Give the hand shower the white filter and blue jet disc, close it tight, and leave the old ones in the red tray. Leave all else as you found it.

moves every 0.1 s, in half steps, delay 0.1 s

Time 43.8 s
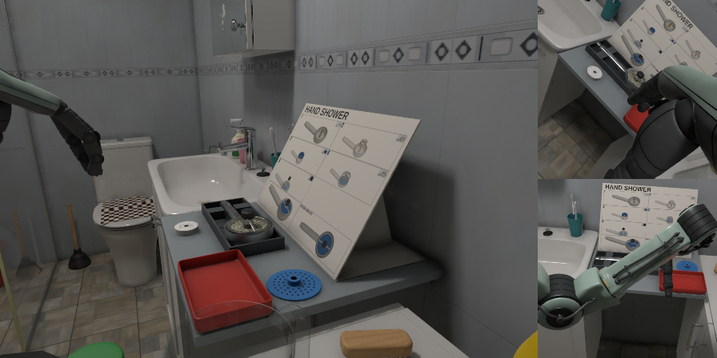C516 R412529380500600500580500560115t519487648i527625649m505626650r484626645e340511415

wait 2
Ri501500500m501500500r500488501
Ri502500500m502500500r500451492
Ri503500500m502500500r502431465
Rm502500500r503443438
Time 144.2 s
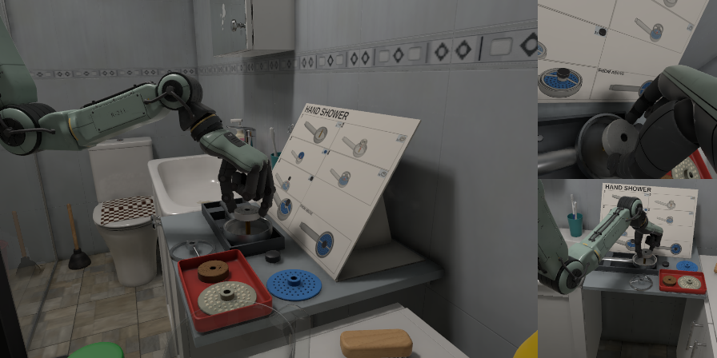C516 R485561424500600500595500467030t519522648i519589650m508554576r486552567e371520439

R500530500
R500526500
R500522500
R498512501
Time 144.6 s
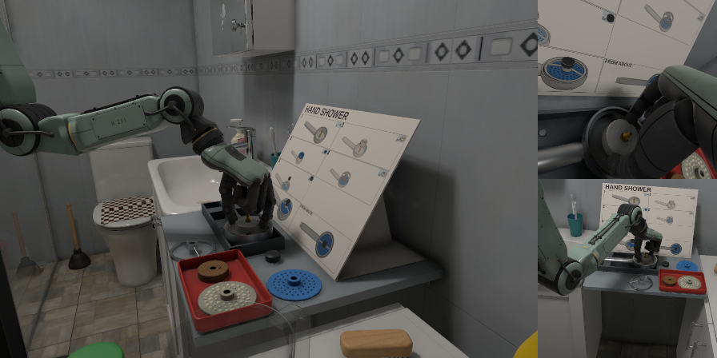C516 R485568424500600500595500467030t519522648i519589650m508554576r486552567e370521439

hold
R500500500
hold
Rt501508499i501492499
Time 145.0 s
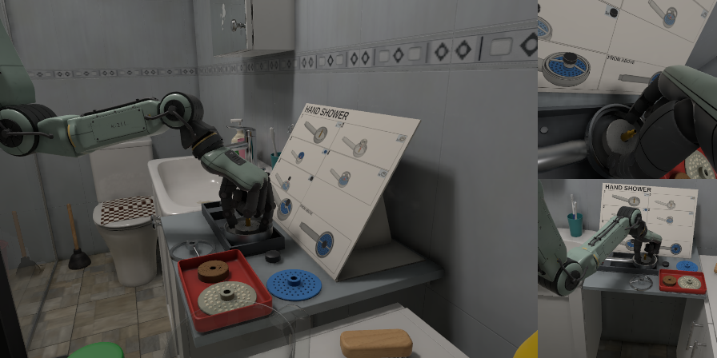C516 R485569424500600500595500467030t519522648i519589650m508554576r486552567e370521439

Rt500503500i500497500
Rt500499500i500501500
hold
Rt500499500i500501500
Rt500499500
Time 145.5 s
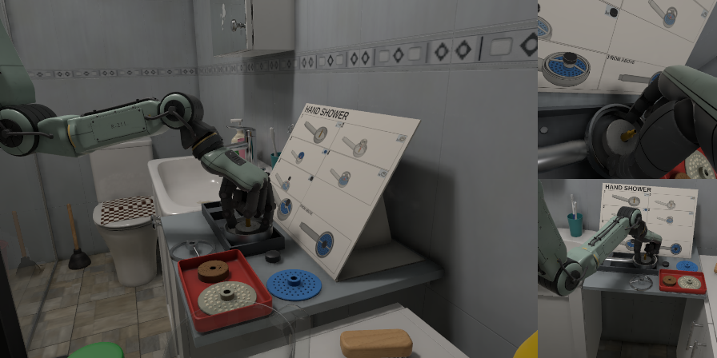C516 R485569424500600500595500467032t519521648i519591650m508554576r486552567e370521439

R500496500t500497500i500502500
R500474500i500502500
R500450500
R500444500m500499503r500499503
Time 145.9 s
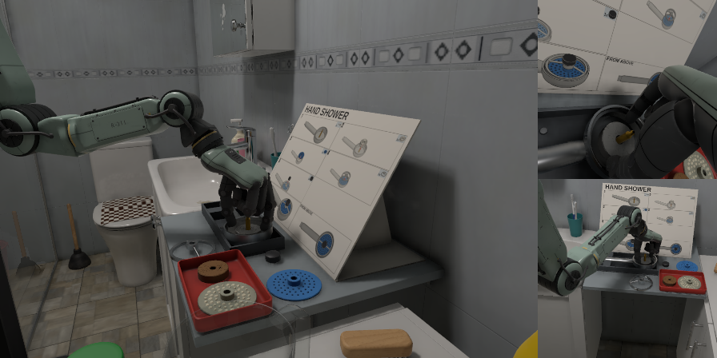C516 R485567424500600500595500467035t519519648i519593650m508554576r486552567e370521439

R500452500t500501500m500499508r500499506
R500472500m500498509r500499506
Rm500500507r500499506
Rm500500505r501498505
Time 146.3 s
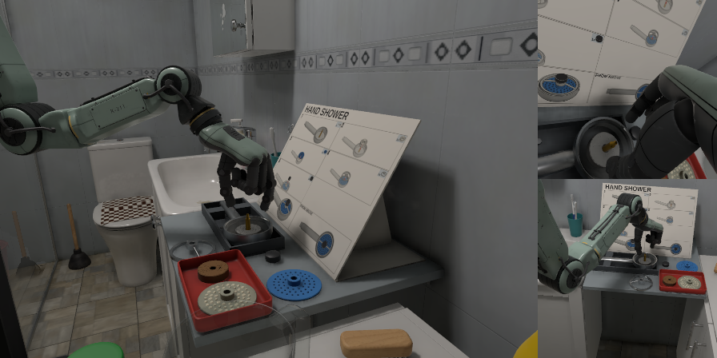C516 R485557424500600500595500467035t519519648i519593650m508552583r486551573e372520439

Rm500500504r501498505
hold
Rt500497501i500505501
Rt500487502i500515501
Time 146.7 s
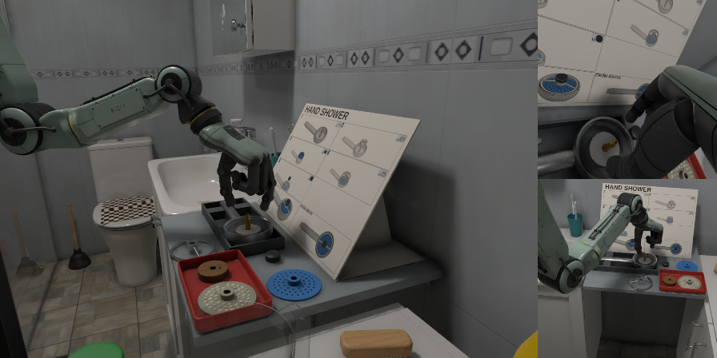C516 R485557424500600500595500467034t519519648i519593650m508552589r487549579e372520439

Rt500476501i500524500
Rt501474498i501524497
Rt500482497i501515497
Rt500491498
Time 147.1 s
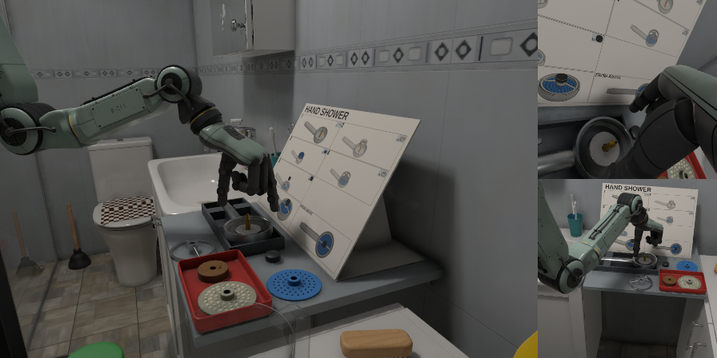C516 R485557424500600500595500467070t519496650i519618650m508552589r487548579e372520439

hold
hold
R515504472t500503501i500498501
R531508442499500498500t500506501i500494501
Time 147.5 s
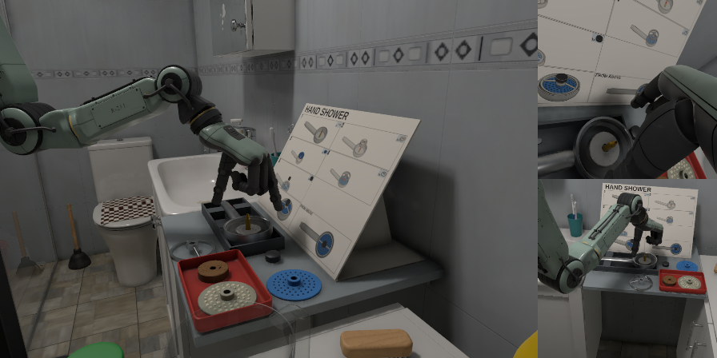C516 R485557424500600500595500467081t519487648i520623649m508552589r487548579e372520439

R543512420499500496500t500509501i500491501
R549516407499502496500t500510500i500490500
R549516403499502496500t500510500i500491500
R550514404t500511500i500491500
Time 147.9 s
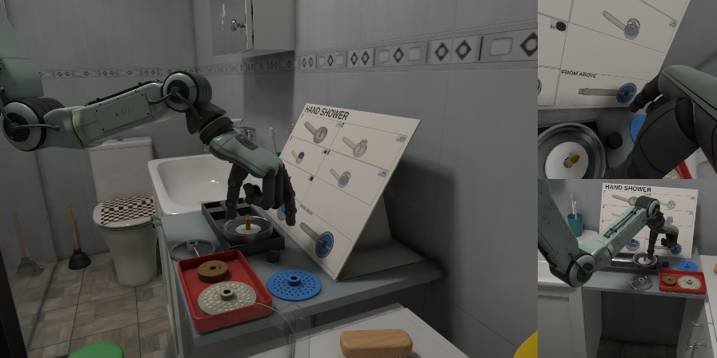C516 R494560408501600500594499467066t520497649i520613650m508552589r487548579e380516433

R549514407498500494500t500510500i500490498
R545516415t500510496i500489491
R531532438t501510489i501490486
R518544465499502496500t502510484i502492484
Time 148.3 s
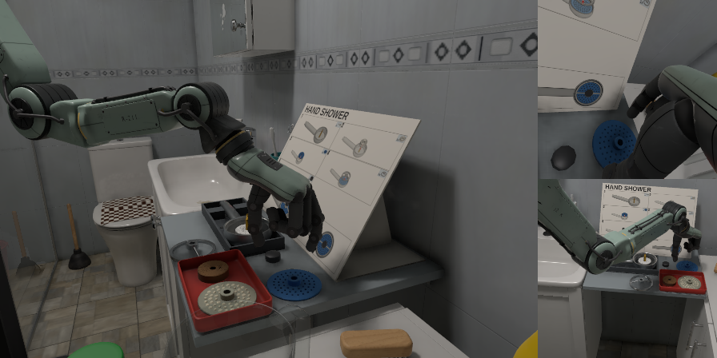C516 R504564388503600499594497467045t520511648i520598647m508552589r487548579e392509423

R507544486t501506487i502492489
R502534499t501506490i501491495
R499518503t501506495i501496499
Ri501496500
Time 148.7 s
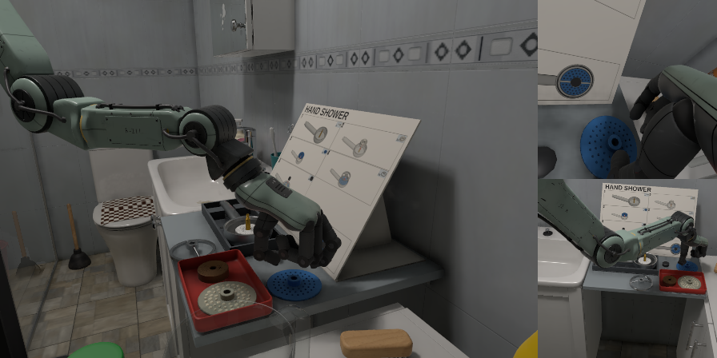C516 R507572383504600499594496466028t522522631i522586630m508552589r487548579e395506421

Ri500497500
Rt500501500
Rt500504500i500499500
R500504500t500501500
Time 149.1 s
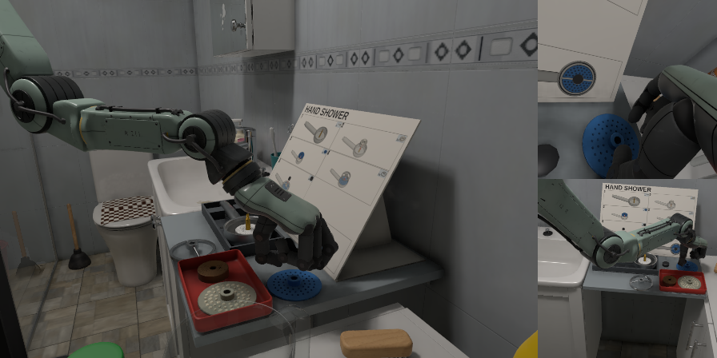C516 R507573383505600499594495466021t522527628i523582630m508552589r487548579e395507421

R500518500t500503499i500496499m500500499r500500499
R497532499t500501500i500500501m500501500r500500501
R497534499i500499500r500500501
R500526500t500501501i500502501
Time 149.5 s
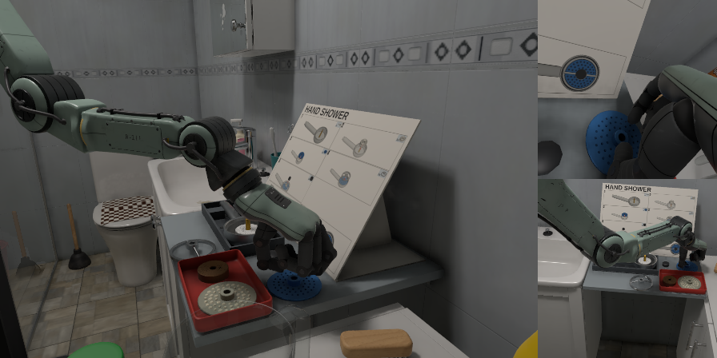C516 R507577383505600499594495466017t522530628i523580630m508552589r487548579e395506421

R500514500i500501500
hold
hold
Rt500503500i501496500
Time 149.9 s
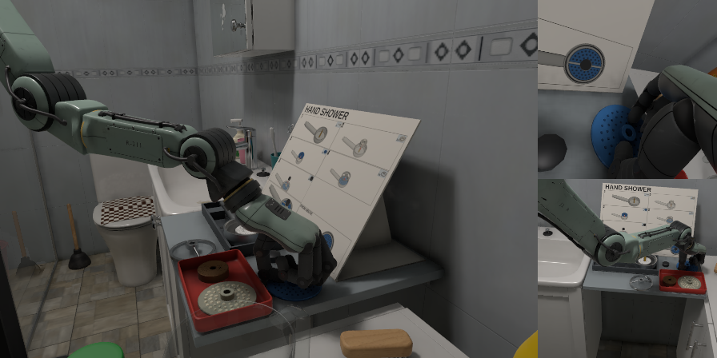C516 R507580383505600499594495466017t522531629i523581631m508553589r487548580e396506420

Rt500505500i501495500
Ri501495500
Ri500495500
Rt500502500i500495500
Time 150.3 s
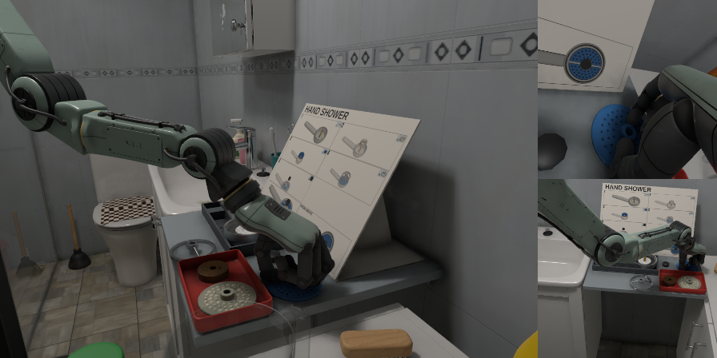C516 R507581383505600499594495466010t523535629i524576631m508553589r487548580e396506420

Ri500499500
Rt500499500i500499499
R500504500t500501499i500497498m500500499r500500498
Rt500503498i501494497m500500496r500500496
Rt500504499
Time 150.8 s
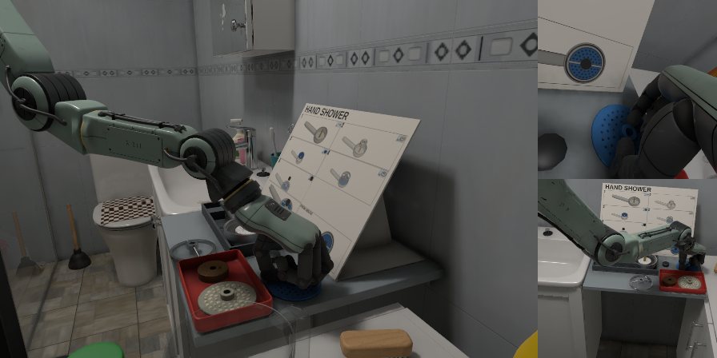C516 R507581383505600499594495466008t522536628i524574630m508553589r487549579e396506420

Rt500504499i501494498m500500496r500500496
R500504500m500500496r500500497
Rt501505499m500500496r500500497
Rt501504499m500500496r500500497
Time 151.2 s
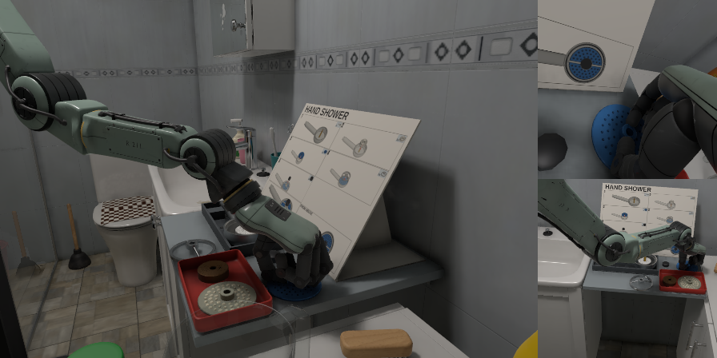C516 R507581383505600499594495466007t522537628i524573630m508553583r487549574e396505420

hold
Rm500500497r500501497
Rm500500497r500501497
hold
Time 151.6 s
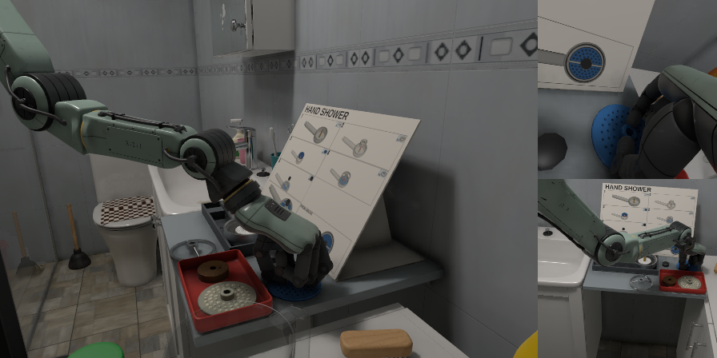C516 R507581383505600499594495466007t522537628i524573630m508553579r487549570e396505420

Rm500501498r499501498
R500484500
R500456500
R499428503500498500500r500501499
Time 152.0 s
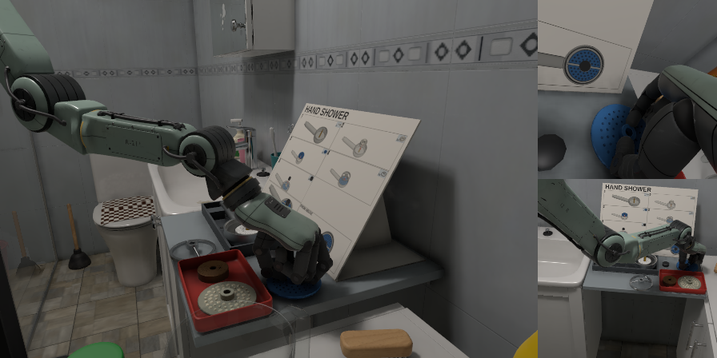C516 R507578383505600499594495466007t523537628i524573630m508554576r486550568e396506420

R495406509
R484416530500492500500
R468452565500484500500
R457484586501478502500
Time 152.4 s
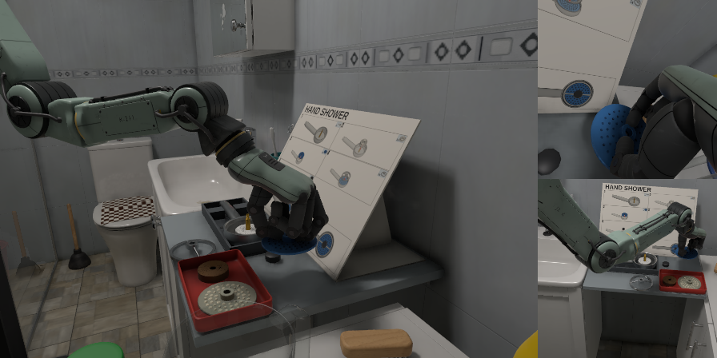C516 R504561388506600498595494471007t523537628i524573630m508554576r486551567e392509423

R451498593501474502500
R451504593501474502500
R454506590501476502500
R459506581503478501500
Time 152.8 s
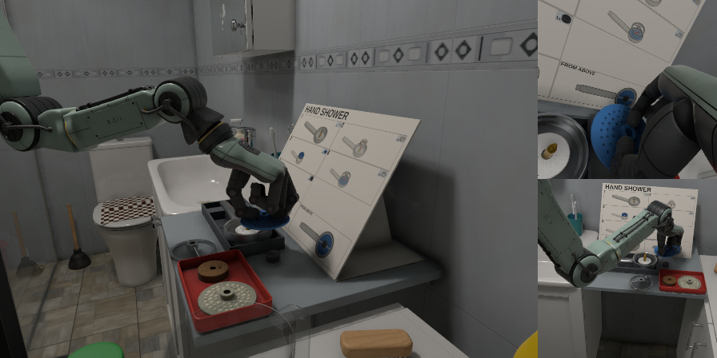C516 R493561408505600499599495489007t523537628i524573630m508554576r486551567e380516430

R465504568503482501500
R472504552501486502500
R482504540501490502500
R490502523503494501500
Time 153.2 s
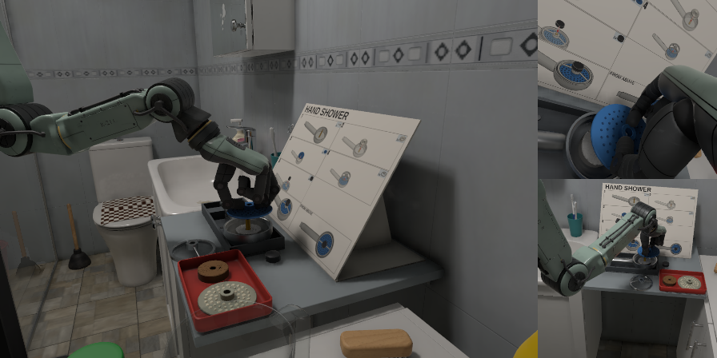C516 R486562422505600499600495501007t523537628i524573630m508554576r486551567e371520435

R495500509
hold
R500500500
hold
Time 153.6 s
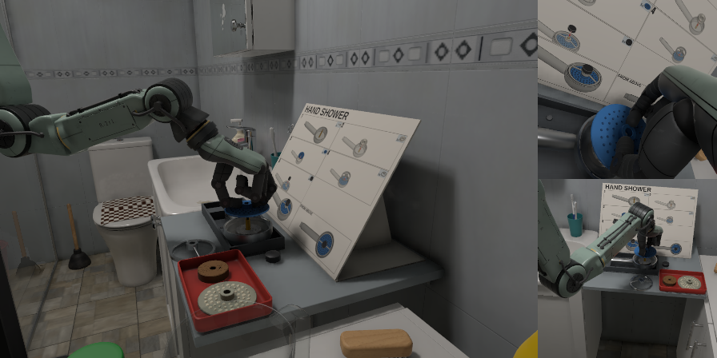C516 R485562424505600501600495503007t523537628i524573630m508554576r486551567e370521436

R500506500
R501516497
R501522497
R500524500
R498526501
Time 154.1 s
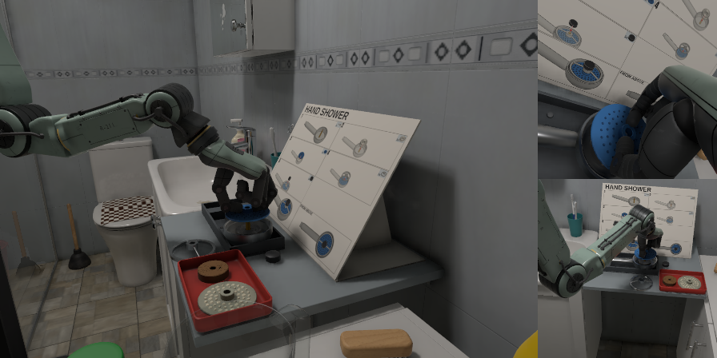C516 R486565423505600501600495503007t523537628i524573630m508554576r486551567e370521436

R500524500
R500524500
R500520500
R500514500
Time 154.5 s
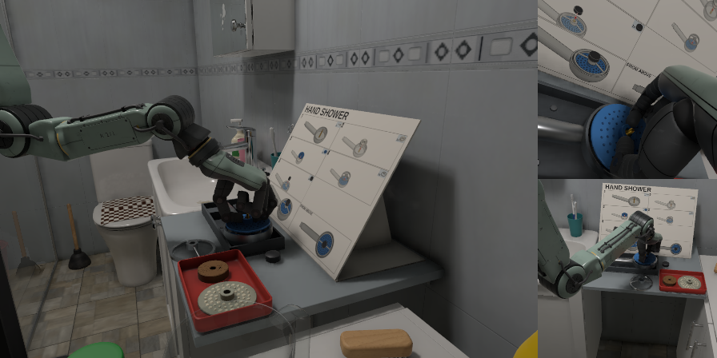C516 R486570423505600501600495503007t523537628i524573630m508554576r486551567e369521436

R500506500
hold
hold
Rt500502499i501497499
Rt500500499i500499500
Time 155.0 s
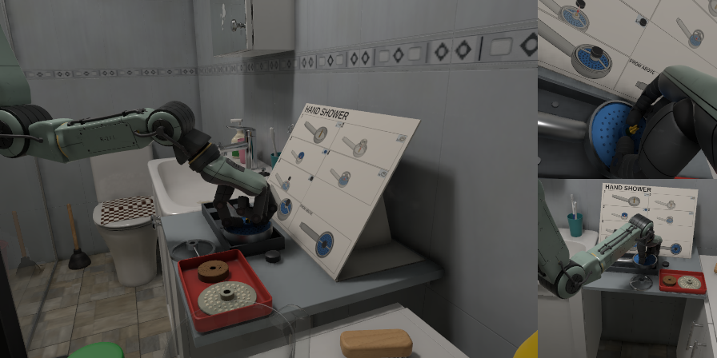C516 R486572423505600501600495503007t523537628i524573630m508554576r486551567e369521436

Rt500499500i500501500
Rt500499500
Rt500499500i500501499
R500496500500498500500t500498500
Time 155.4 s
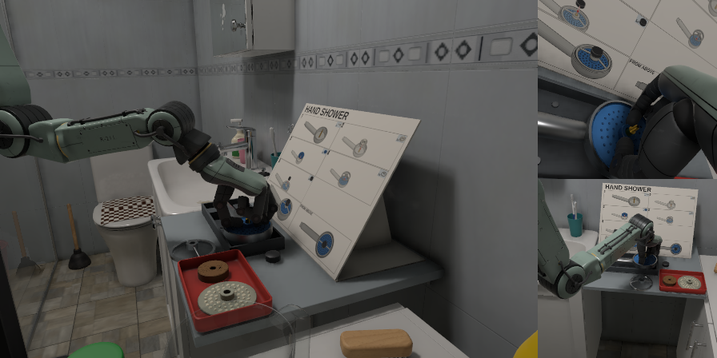C516 R486572423505600501600495503009t523536628i524574631m508554576r486551567e369521436

R500480500t500495500i499505500m500500501r500500501
R500462500i499506500m500499506r500498506
R500450500500502500500t499499500m500498509r501497508
R500448500m500499509r501498508
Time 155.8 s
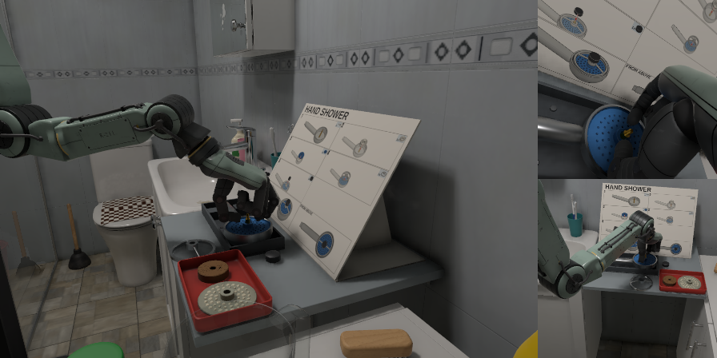C516 R485568423505600501600495503016t523531628i523579630m508554578r486551569e369521436

R500454500m500500506r500499506
R500464500m500500504r500500504
R500480500
Rr500500501
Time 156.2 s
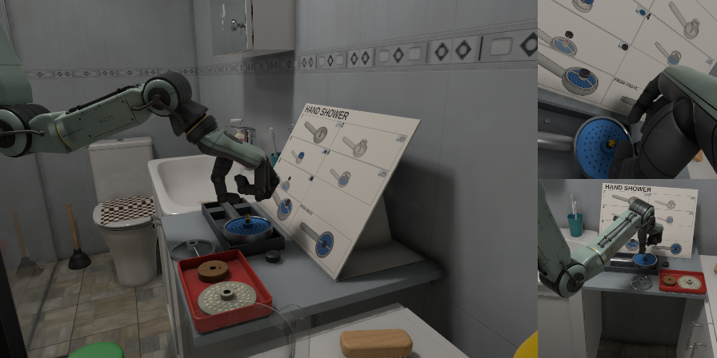C516 R485558423505600500600495502015t522532628i523580630m508552588r487548578e370520436

Rr500500501
hold
Ri500500501
Rt500497505i500505507m499500505
Rt500486516i501518517m498503525
Rt502473520i503533518m498528549
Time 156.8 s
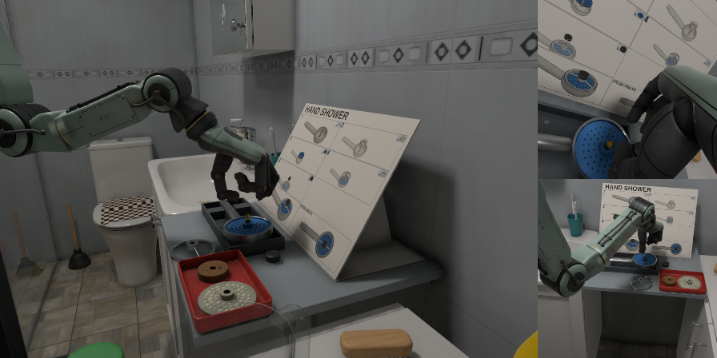C516 R485557423505600501600495503019t522530632i523585636m508552593r487548580e371520436

Rt498464513i504533510m501564551
Rt497471503i507523501m502566531
Rt497485498m502540507
Rt499494498m501516500
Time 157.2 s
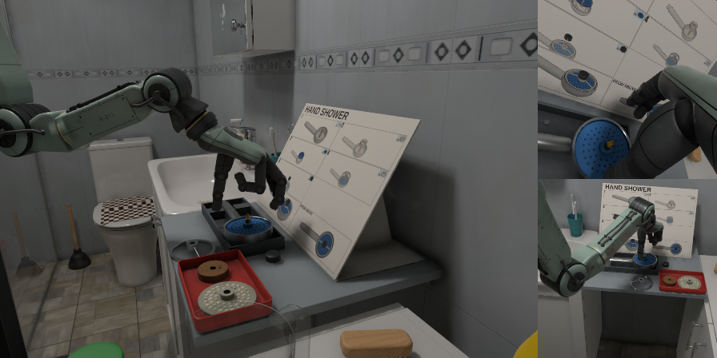C516 R485557423505600501600495503110t520491649i529624650m508617650r487548580e371520436

Rm500506500
hold
hold
R480494493500492500500t500508501i500497500m500496500
R455490486499482503500t500512501i500493500m500493500
